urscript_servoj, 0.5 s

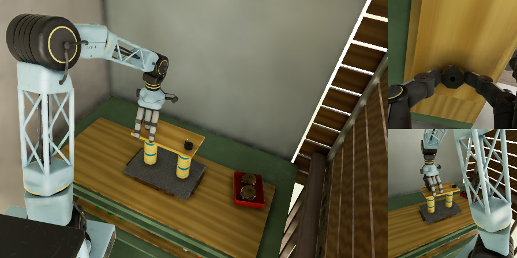R joints -18 17 -37 109 12 58 159, 617 -128 265, -1 1 -100, -100 5 1, 31, tips 0 -28 176, 30 95 176, 0 27 178, -30 94 176. Torso joints 465. Camera -345 -345 1062, 77 3 -64, 13 -98 12
servoj([-0.3173, 0.2992, -0.6493, 1.9044, 0.2181, 1.0147, 2.7664])
rq_move(203)
set_thumb([0.000, -0.028, 0.176])
set_index([0.030, 0.095, 0.176])
set_middle([0.000, 0.027, 0.178])
set_ring([-0.030, 0.094, 0.176])
set_torso([0.465])

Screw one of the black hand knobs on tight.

servoj([-0.2753, 0.2885, -0.5939, 1.9075, 0.1928, 1.0048, 2.4929])
rq_move(183)
set_thumb([0.000, -0.036, 0.176])
set_index([0.030, 0.102, 0.172])
set_middle([0.000, 0.034, 0.178])
set_ring([-0.030, 0.102, 0.173])
